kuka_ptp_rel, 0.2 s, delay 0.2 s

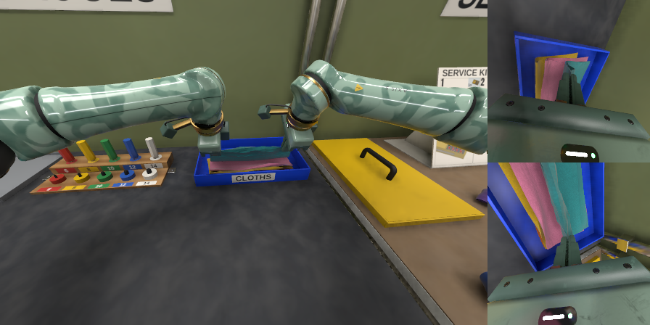R joints 130 36 -93 95 -132 97 -59, 703 -176 71, 50 -1 -87, 87 0 50, 2. L joints 130 15 -93 84 106 -99 10, 703 36 70, 51 0 -86, 86 0 51, 2. Torso joints 76. Base. Head -6 36. Camera 292 -9 317, 81 -8 -58, -10 -100 0

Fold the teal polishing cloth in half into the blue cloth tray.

R: PTP_REL {A1 -0.55, A2 0.95, A3 -0.19, A4 2.54, A5 -0.82, A6 -0.06, A7 1.72}
R: GRIP(0.3)
L: PTP_REL {A1 -0.27, A2 0.76, A3 -0.47, A4 2.34, A5 -0.05, A6 0.06, A7 1.55}
L: GRIP(0.0)
